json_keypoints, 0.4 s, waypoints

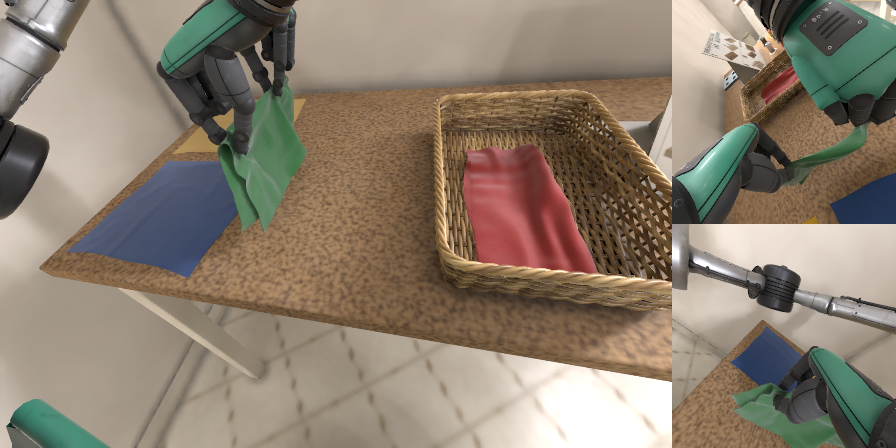R 446 264 950, -3 13 -99, -14 98 13, 0, tips 14 34 124, 17 48 124, 7 45 63, -10 43 56, -22 42 51. L 591 287 952, -1 13 -99, -15 98 13, 0, tips 15 -39 125, 16 -53 126, 6 -45 63, -10 -43 56, -22 -42 51. Base. Head 22 28. Camera 242 34 1096, 59 33 -74, 35 -93 -14
{"right": {"points": [449.6, 248.2, 1069.2, 447.5, 254.2, 949.0, 444.7, 273.8, 951.7], "thumb": [13.9, 33.9, 124.1], "index": [17.3, 47.7, 124.2], "middle": [6.7, 44.8, 62.7], "ring": [-9.7, 42.6, 55.9], "little": [-21.9, 41.9, 51.1]}, "left": {"points": [592.6, 271.2, 1071.4, 589.4, 297.0, 953.8, 592.5, 277.4, 951.1], "thumb": [14.7, -39.0, 125.0], "index": [16.3, -53.0, 125.9], "middle": [6.2, -45.0, 62.5], "ring": [-10.0, -42.9, 55.7], "little": [-21.8, -41.6, 51.0]}, "base": [0.0, 0.0, 0.000], "head": [0.386, 0.488]}

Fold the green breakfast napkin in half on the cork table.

{"right": {"points": [449.8, 248.3, 1068.9, 447.7, 254.2, 948.7, 444.8, 273.9, 951.4], "thumb": [15.9, 46.7, 120.4], "index": [19.5, 37.0, 119.9], "middle": [6.7, 44.7, 62.9], "ring": [-9.8, 42.8, 55.6], "little": [-21.4, 41.4, 51.8]}, "left": {"points": [592.9, 271.3, 1071.0, 589.6, 297.1, 953.4, 592.7, 277.5, 950.8], "thumb": [15.9, -53.7, 119.8], "index": [18.6, -38.4, 120.2], "middle": [6.2, -45.0, 62.4], "ring": [-10.1, -42.3, 56.0], "little": [-21.4, -41.6, 51.1]}, "head": [0.385, 0.488]}
